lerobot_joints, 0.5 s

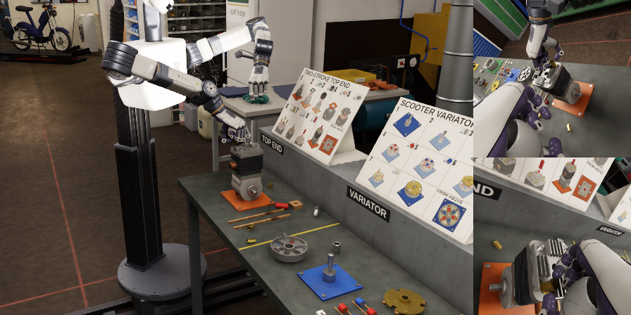R joints 116 45 -130 117 61 -40 64, 535 -150 217, 0 -1 -100, 92 40 -1, 11, tips 17 28 106, 18 66 107, 6 44 74, -10 41 64, -22 39 58. L joints 118 48 -114 113 117 -45 -17, 479 96 323, 0 0 -100, -31 95 0, 15, tips 17 -26 106, 17 -68 107, 6 -43 74, -10 -40 66, -22 -40 59. Torso joints 804. Base. Camera 1370 -1501 787, -49 79 -36, 85 52 -1
{"right_j1.pos": 115.9, "right_j2.pos": 44.5, "right_j3.pos": -130.1, "right_j4.pos": 117.0, "right_j5.pos": 60.5, "right_j6.pos": -40.3, "right_j7.pos": 64.4, "right_grip.pos": 12, "right_thumb_x.pos": 17.4, "right_thumb_y.pos": 28.2, "right_thumb_z.pos": 106.4, "right_index_x.pos": 17.6, "right_index_y.pos": 65.6, "right_index_z.pos": 107.5, "right_middle_x.pos": 6.2, "right_middle_y.pos": 43.8, "right_middle_z.pos": 74.0, "right_ring_x.pos": -10.1, "right_ring_y.pos": 41.0, "right_ring_z.pos": 63.9, "right_little_x.pos": -21.9, "right_little_y.pos": 39.5, "right_little_z.pos": 57.9, "left_j1.pos": 118.3, "left_j2.pos": 47.9, "left_j3.pos": -113.8, "left_j4.pos": 113.1, "left_j5.pos": 116.5, "left_j6.pos": -45.3, "left_j7.pos": -16.6, "left_grip.pos": 15, "left_thumb_x.pos": 16.6, "left_thumb_y.pos": -26.1, "left_thumb_z.pos": 106.3, "left_index_x.pos": 17.1, "left_index_y.pos": -68.2, "left_index_z.pos": 107.2, "left_middle_x.pos": 6.5, "left_middle_y.pos": -43.3, "left_middle_z.pos": 73.9, "left_ring_x.pos": -9.6, "left_ring_y.pos": -40.1, "left_ring_z.pos": 66.0, "left_little_x.pos": -21.6, "left_little_y.pos": -39.5, "left_little_z.pos": 59.1, "t1.pos": 804.0, "forward.pos": 0.0, "left.pos": 0.0, "turn_left.pos": 0.0}

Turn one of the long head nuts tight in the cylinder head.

{"right_j1.pos": 112.2, "right_j2.pos": 48.2, "right_j3.pos": -126.7, "right_j4.pos": 107.7, "right_j5.pos": 100.4, "right_j6.pos": -30.3, "right_j7.pos": -2.4, "right_grip.pos": 12, "right_thumb_x.pos": 17.6, "right_thumb_y.pos": 28.0, "right_thumb_z.pos": 106.2, "right_index_x.pos": 18.2, "right_index_y.pos": 65.9, "right_index_z.pos": 107.5, "right_middle_x.pos": 6.2, "right_middle_y.pos": 43.9, "right_middle_z.pos": 73.5, "right_ring_x.pos": -10.1, "right_ring_y.pos": 40.0, "right_ring_z.pos": 65.9, "right_little_x.pos": -21.3, "right_little_y.pos": 39.5, "right_little_z.pos": 58.7, "left_j1.pos": 118.4, "left_j2.pos": 47.7, "left_j3.pos": -113.8, "left_j4.pos": 113.0, "left_j5.pos": 116.5, "left_j6.pos": -45.3, "left_j7.pos": -16.5, "left_grip.pos": 15, "left_thumb_x.pos": 16.6, "left_thumb_y.pos": -25.9, "left_thumb_z.pos": 106.3, "left_index_x.pos": 16.8, "left_index_y.pos": -68.2, "left_index_z.pos": 107.2, "left_middle_x.pos": 6.5, "left_middle_y.pos": -43.4, "left_middle_z.pos": 73.7, "left_ring_x.pos": -9.6, "left_ring_y.pos": -40.1, "left_ring_z.pos": 66.1, "left_little_x.pos": -21.4, "left_little_y.pos": -39.5, "left_little_z.pos": 58.8, "t1.pos": 803.8, "forward.pos": 0.0, "left.pos": 0.0, "turn_left.pos": 0.0}
